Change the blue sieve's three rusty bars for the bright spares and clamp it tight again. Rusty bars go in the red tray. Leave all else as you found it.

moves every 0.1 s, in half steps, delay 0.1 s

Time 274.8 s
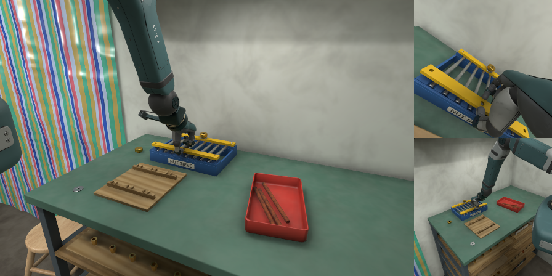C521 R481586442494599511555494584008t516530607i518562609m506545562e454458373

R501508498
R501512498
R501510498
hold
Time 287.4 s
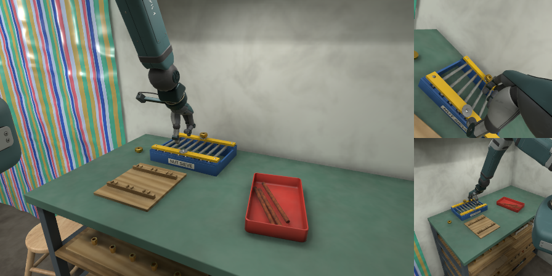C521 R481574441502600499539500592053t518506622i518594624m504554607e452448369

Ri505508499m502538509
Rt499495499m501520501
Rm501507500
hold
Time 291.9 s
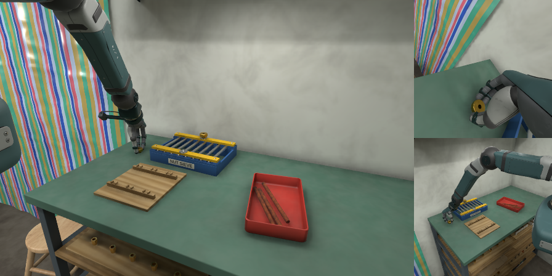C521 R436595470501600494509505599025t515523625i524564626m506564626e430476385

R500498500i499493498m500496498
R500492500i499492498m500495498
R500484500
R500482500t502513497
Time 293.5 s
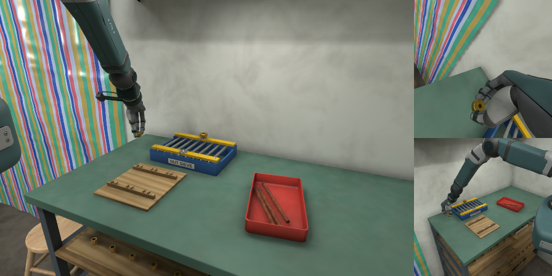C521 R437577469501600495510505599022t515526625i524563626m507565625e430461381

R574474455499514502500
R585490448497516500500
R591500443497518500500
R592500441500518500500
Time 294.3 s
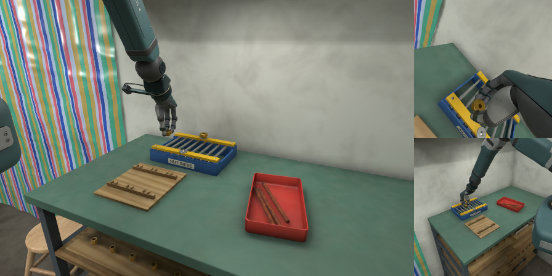C521 R469571449500600495532505595022t515527625i524563626m507565625e445447372

R552536468500510500500
R524548486
R508532496
R503510500500500500500
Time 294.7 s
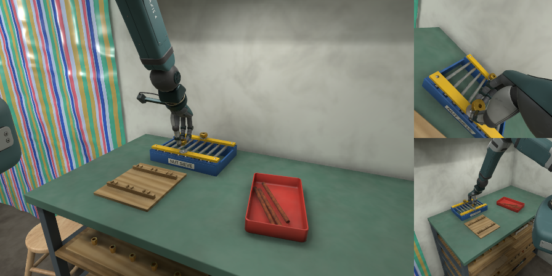C521 R480577442499600495539505592022t515527625i524563626m507565625e452451371

hold
hold
R501504498
R501506498
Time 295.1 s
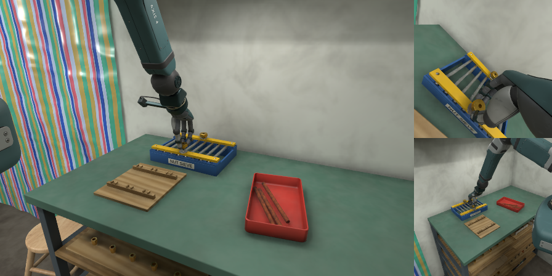C521 R480579442499600494539505592022t515527625i524563626m507565625e452452372

R501506498
R500504500
R500504500
R500504500
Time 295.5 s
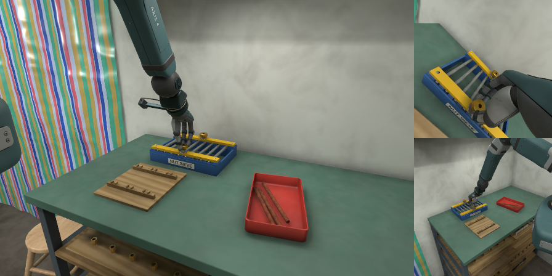C521 R481580442499600494539505592022t515527625i524563626m507565625e453453372

Rt504517495
hold
hold
R501502498505518509500
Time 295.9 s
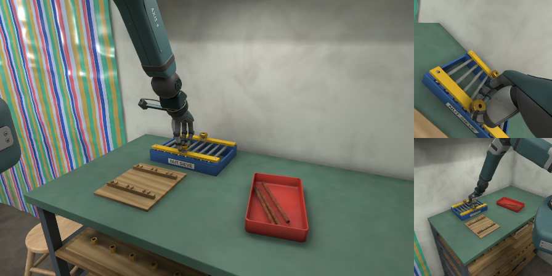C521 R481580442499600495540505592022t516526625i524562626m507564625e453453372

R504502498512536520500
R505502497515548526500
R505502494518550528500
R504504493524552528500
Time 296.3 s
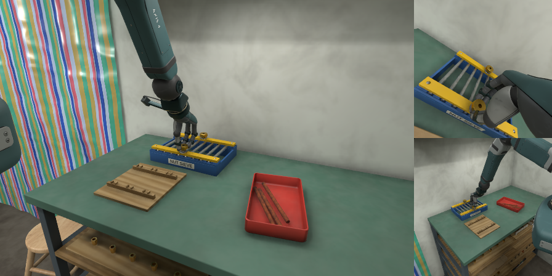C521 R481580442485599505560505580022t516526624i524562626m507564625e454453372

R504504493527550527500
R502504491531550525500
R501504493533544522500t502513497i498492497m499495498
R499502494525526513500t501504499i499497499m500498499
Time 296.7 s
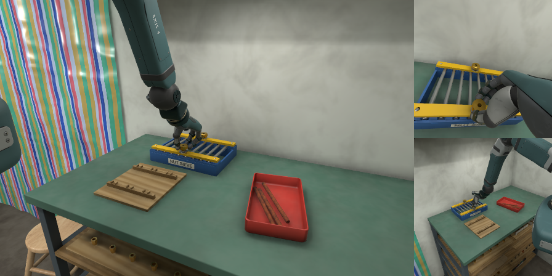C521 R481581441474591532583505555022t516527624i524563626m507564625e455453371

R498500496514508501500t500499500i500501500m500501500
R498500499504498495500t500497500i500503500m501503501
R499500502497494495500t500495500i500505500m500505501
R498498506492488491500t500484499i501520498m500517500
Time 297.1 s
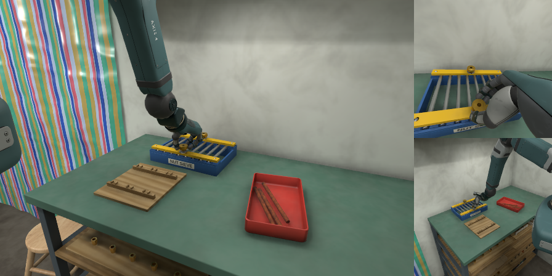C521 R481581441475588540586501551028t516524624i524566626m507568625e456455371

R500496510490482487500t500474500i499530499m500529500
R501496511488478483500t500478500i499525499m500524500
R502496510490476481500i499513500m500513500
R501496511490476481500t499496500
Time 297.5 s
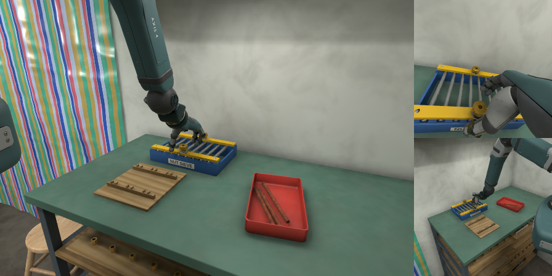C521 R481580442479593531579497561078t516500625i524594625m507594625e455454371

R500498510490476481500
R500498510488476483500
R501498511488476483500
R501496511490476481500
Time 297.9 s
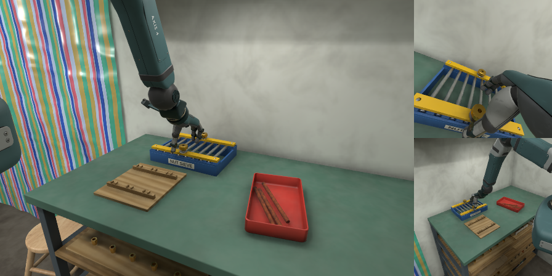C521 R482580444487597521567493574082t515498625i524595626m507595625e454454372

R501498508490476481500
R501498508490476481500
R500498510488476483500
R500498510490476484500
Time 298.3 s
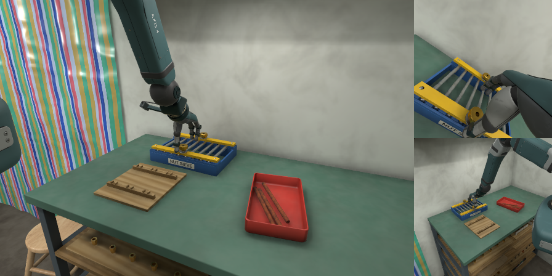C521 R483580445497599512552491585082t515498625i524595626m507595625e454454372

R500498510491478482500
R499498504493486489500
R500498503498494496500
hold
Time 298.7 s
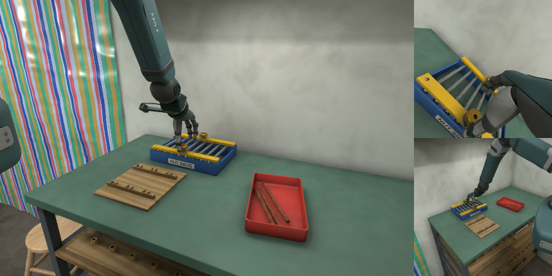C521 R483579447505600507539492592082t515498625i524595626m507595625e453455373

hold
R490500518500500503500
R485500537502500504500
R493500546
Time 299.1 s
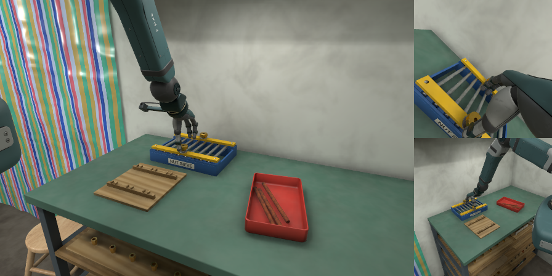C521 R481579450504600507539492592084t515496624i524595626m507595625e452456374

R511500543t500503500
R530500530t499505500
R541500513498500496500t497506500
R540502489t493505500
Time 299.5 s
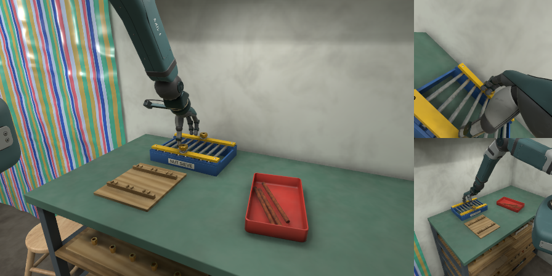C521 R484579457504600507540492591083t523497624i524595626m507595625e452459375

R530502470499500494500t488502500
R509502458498500496500t490497500
R487502456t494494499
R469502469500498500500t498494499
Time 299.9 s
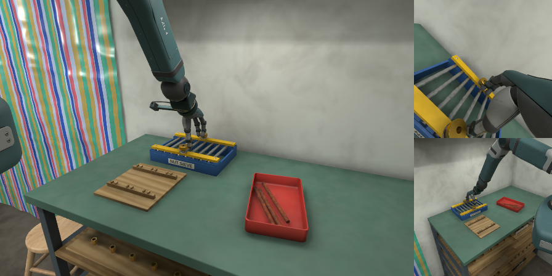C521 R489579451507600506540491591075t511505625i524595626m507595625e455459373

R459502487502498504500t502494499
R463500511t504495500
R471500528501500506500t506498501
R490500541502500504500t506501501
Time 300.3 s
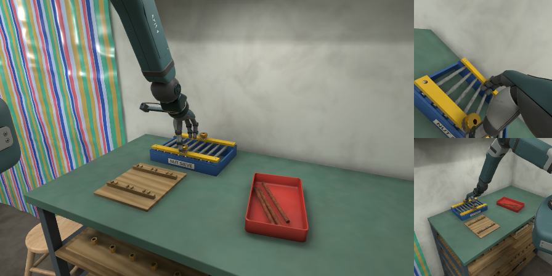C521 R482579449505600507539492592086t509494623i524595626m507595625e453456373

R508500543t506505502
R531500531501502498500t503507501
R544500513498500496500t500508501
R542500490498500496500t496507501
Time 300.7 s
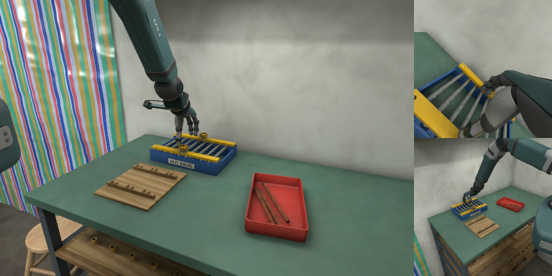C521 R484580456504600507540492591084t524496624i524595626m507595625e452460375

R531502471498500496500
R509502458498500496500t489498500
R487502456t490493499
R467502468500498500500t494490498
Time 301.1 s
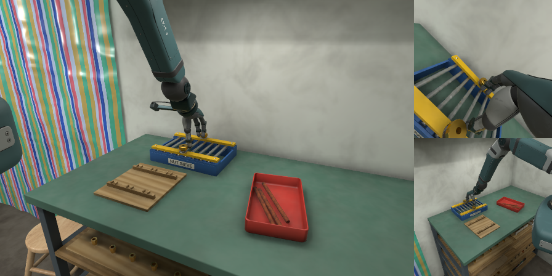C521 R490579451507600507540491591071t513509626i524595626m507595625e455459373

R457502486500498503500t500489498
R461502509502500504500t504491499
R471500528502500507500t507495500
R490500541t507500501
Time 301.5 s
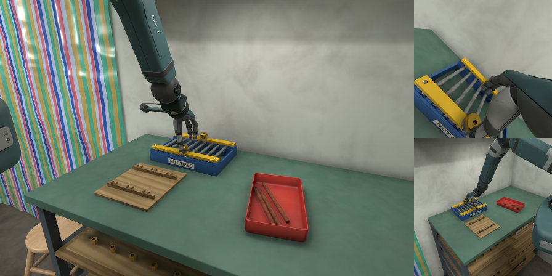C521 R482580449504600507539491592086t509494623i524595626m507595625e453456373

R510500542502500501500t507503501
R533500530500500497500t503505501
R542500512t500507501
R540500489498502496500t495507501
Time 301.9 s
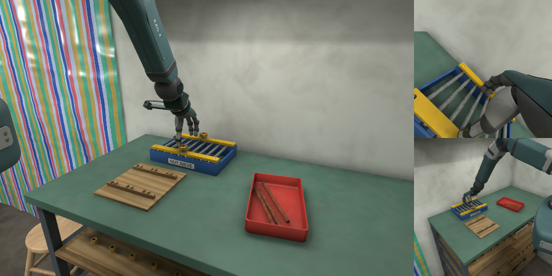C521 R484580456504600507539492592086t525493624i524595626m507595625e452460375

R531502471498500496500t491505501
R510504459498498496500t486499500
R487504456t487493499
R466504466500498500500t491489498
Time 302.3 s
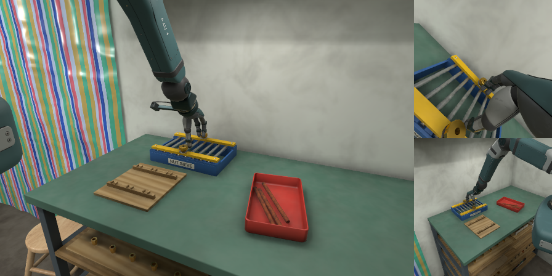C521 R490579451507600507540491591071t515509625i524595626m507595625e455459373

R456502484500498503500t497488498
R461502509502500504500t502491499
R469502529502500507500t506495500
R488500539t507499501
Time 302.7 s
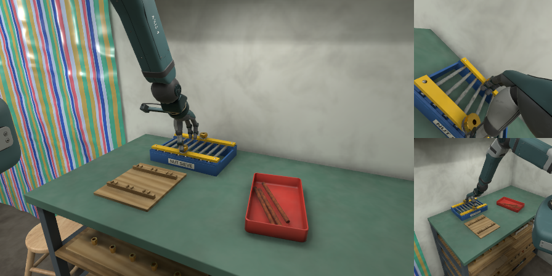C521 R482580449504600507539491592086t507494623i524595626m507595625e453456373

R508500543t508502501
R531500531500500497500t504505501
R544500513499500494500t500507501
R552498491498500493500t496507501
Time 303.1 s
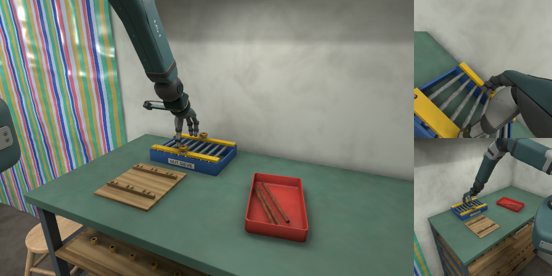C521 R484580456504600507539492592087t524493623i524595626m507595625e452460375

R549500473498500493500t491505501
R522504451t486499500
R485502443t491497499
R457498462502498501500t496498500
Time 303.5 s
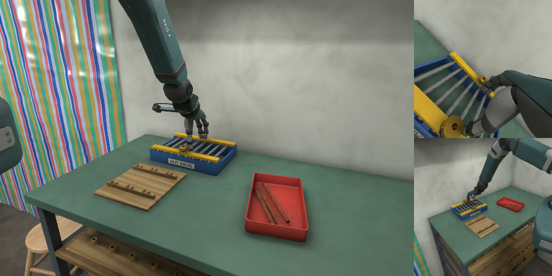C521 R491580450507600506540491591079t516501625i524595626m507595625e456460373

R448500488501498506500t500498500
R463502501
R483500502500500503500
R497498500t501500500
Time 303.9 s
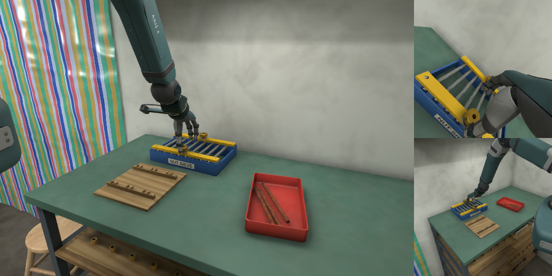C521 R483580447505600507539492592081t514499624i524595626m507595625e453455373

hold
R499500504
R492502519500500503500
R485502537
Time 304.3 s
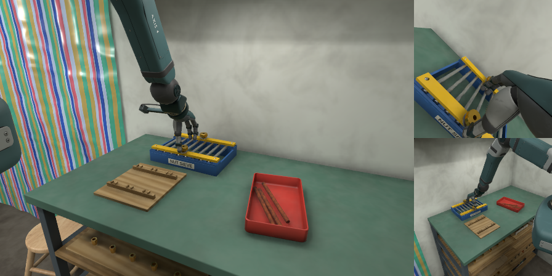C521 R483580447505600507539492591081t515499624i524595626m507595625e453455373

R493502546
R510500545502500501500
R530500530501500498500t499505501
R539500512498500496500t497505501
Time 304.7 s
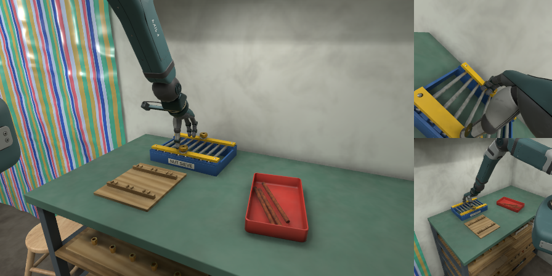C521 R482580456503600508540492591084t518496624i524595626m507595625e452459375

R540500489499500494500t493505501
R530502470499500494500t489501500
R509502458498498496500t491497499
R487502456t494494498
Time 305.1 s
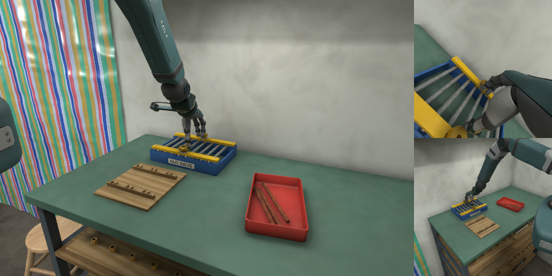C521 R490580453506600507540491591074t515506626i524595626m507595625e455460374

R467502465499500502500t498492498
R456502474500500503500t502492499
R469500487500500503500t505494499
Rt505497500
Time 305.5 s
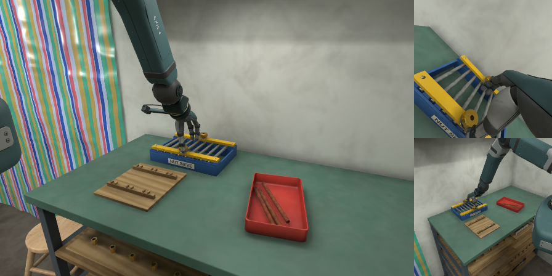C521 R483580447506600507539491592082t510498624i524595626m507595625e454456373

Rt504500501
R500500500500500500500t502502501
R497500503
R490500518502500501500t501502500
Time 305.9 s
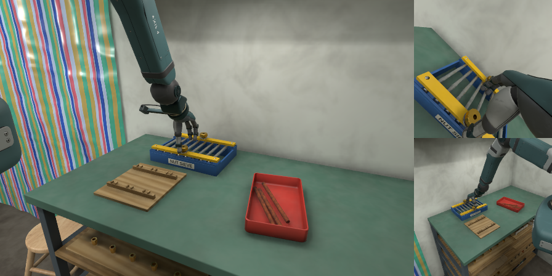C521 R483580447505600507539492592082t514498624i524595626m507595625e453456373

R486500535502500504500
R494500545
R510500545
R530500530500500497500t499504501
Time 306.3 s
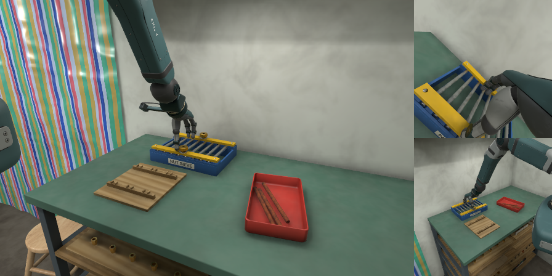C521 R481581454503600508539492592085t517495624i524595626m507595625e452458375

R542500512498500496500t497505501
R549498491498500493500t493505501
R547500471498500493500t488501500
R520502451t489498499
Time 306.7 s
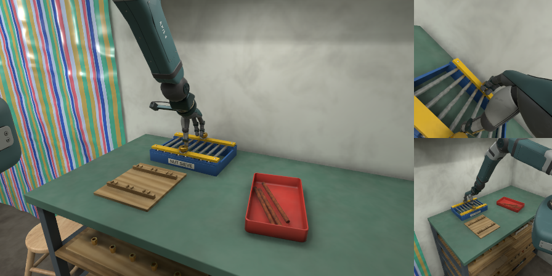C521 R490580455506600506540492591077t518503625i524595626m507595625e454461375

R486500444t497497499
R458500463502498501500t501497500
R447500485502498504500t503498500
R463500501
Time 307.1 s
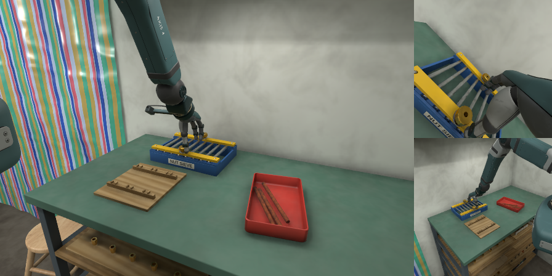C521 R486580446507600507539491591081t513499625i524595626m507595625e455457372

R483500502500500503500
hold
R500500500
R500500500498498499500t501505500i500495500m500494500
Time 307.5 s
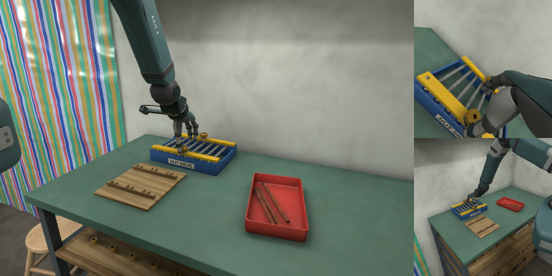C521 R483580447505600508539491591081t515499625i524595626m507595625e453455373

R497502497496488492500t501511500i500489500m500488500
R494502492493478484500t500511500i500489500m500488500
R492502491491474480500t500498500i500489500m500488500
R491502492491472480500i500489500m500495500
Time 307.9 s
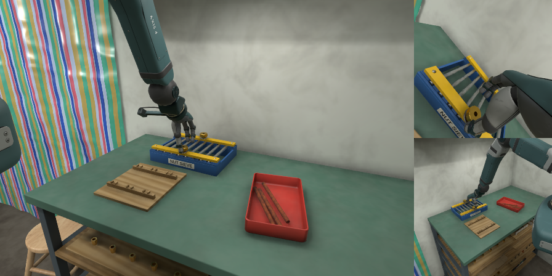C521 R482581445512599505529492595062t516507625i524585626m507583626e453455373

R491504492489472478500i500495500m500495500
R490504490489472478500i500495500m500496500
R490502490491472480500t500509500i500498499m500496499
R490502490492472478500t500504500i500498500m500498500
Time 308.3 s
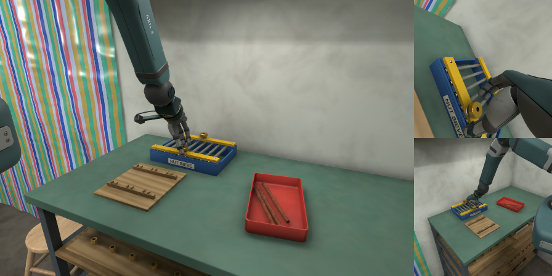C521 R481581444527596502508496600060t515501625i524577626m507577626e451455373

R492504488492472478500t500511500
R493504489491474480500t500504499i500496500m500495500
R495504493495484488500t500504500i500495500
Rt500505500i500494500m500495500
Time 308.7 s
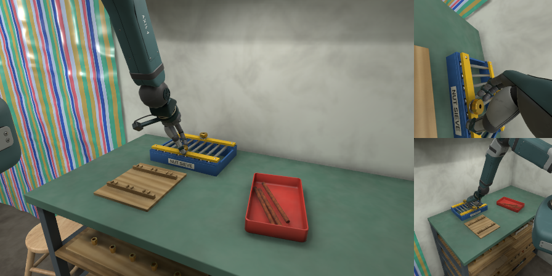C521 R480582441541591503489502599046t515511624i524572625m507572625e450454374

Rt500506500i500495500m500495500
Ri500494500m500495500
Rt500505500i500494500m500495500
Rt500505500i500495500m500495500
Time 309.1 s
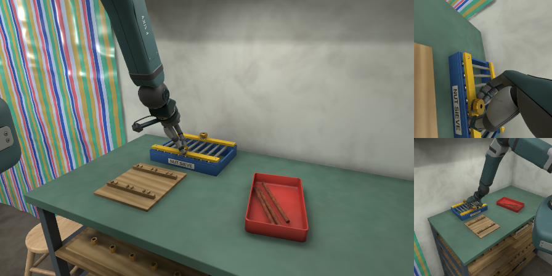C521 R480582441541591503488502599035t515516624i524567626m507567625e450454374

Rt500505500i500499500m500495500
Rt500506500m500500499
Rt500506500m500501500
Rt500506500
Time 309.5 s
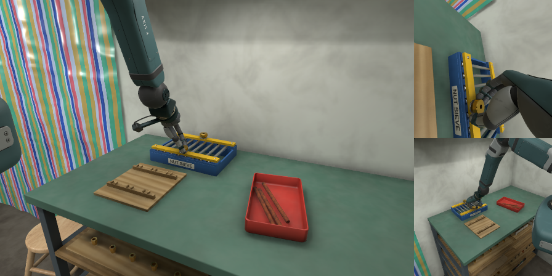C521 R480582442541591503488502599028t515522624i524565626m507565625e450454374

Rt500506500
Rt500507498i499494498m500496498
Rt501520494i498487496m499489495
Rt503531488i497481494m499483493
R500498500t503534486i497480493m499483493
R500498500500502503500t503534486i498480493
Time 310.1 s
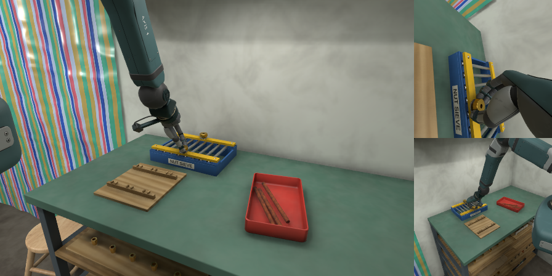C521 R480582441541591503489501599022t516527624i523565626m506564625e450454374

R502496501499522520500
R505496504498542537500
R506496502501554545500i497480492
R506496502507560545500
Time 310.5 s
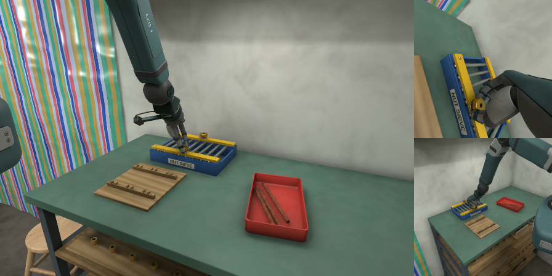C521 R480582441525597496508502600020t515528624i525564626m506563625e451454373

R507498501512562541500t504531488i496483494m499485494
R507498498517562540500t506532487m499485493
R507498495521562538500t508534486m499484493
R508500494522560536500i497483494
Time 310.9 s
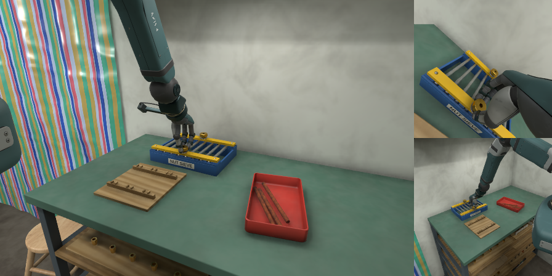C521 R480582441495600502549501587020t512528624i524562625m505564625e453454372

R506500492528560536500i497483493
R504502493531554531500
R502502494522534521500
R500500497509514508500
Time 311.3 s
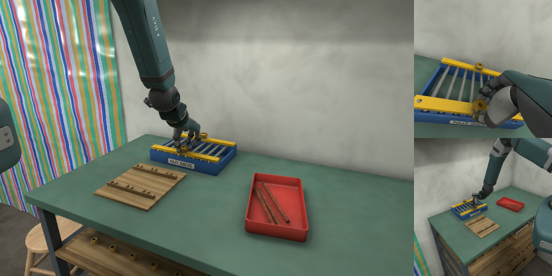C521 R481582441477594527578501562020t512528624i525562625m505564624e455454372

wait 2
Rt507526491i497486495m501488495
Rt503509498i499495499m500496499
Rt500499500i500501500m500501500
R500500500t500497500i500503500m499503500
